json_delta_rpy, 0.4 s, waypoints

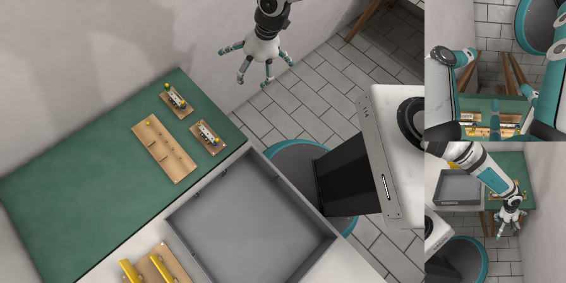R 408 -256 862, 0 0 -100, 16 99 0, 100, tips 0 -58 147, 112 -37 129, 34 47 146, -34 47 147, -112 -36 129. Camera 560 228 1458, -3 -37 -93, -100 -1 4

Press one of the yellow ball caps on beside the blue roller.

{"arm": {"position": {"x": -0.2, "y": 0.5, "z": -95.0}, "thumb": {"thumb_x": 0.0, "thumb_y": 0.3, "thumb_z": 0.0}, "index": {"index_x": -0.4, "index_y": 0.3, "index_z": 0.5}, "middle": {"middle_x": 0.0, "middle_y": -0.2, "middle_z": 0.0}, "ring": {"ring_x": -0.1, "ring_y": 0.3, "ring_z": 0.0}, "little": {"little_x": 0.1, "little_y": 0.1, "little_z": 0.1}}}
